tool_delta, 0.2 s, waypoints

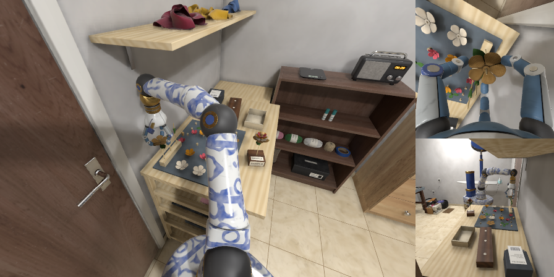R -211 489 573, 0 100 -1, -89 1 46, 66, tips 0 -41 146, 36 20 147, -36 20 146. Base. Camera 1504, 0 65 76, 100 0 0

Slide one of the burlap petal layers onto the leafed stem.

R500500491500500500506t500498500i503502500m497502500 B500500500
